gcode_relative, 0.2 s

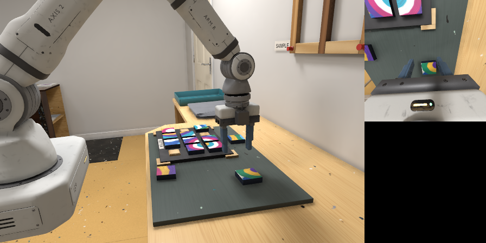R 594 24 885, 1 0 -100, 100 -6 1, 60. Base. Camera 311 -566 1156, 21 94 -28, 97 -23 -6

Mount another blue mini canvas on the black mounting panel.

G91 G1 X4.2 Y-35.2 Z-8.9 A0.1 B0.1 C0.6 S60.3
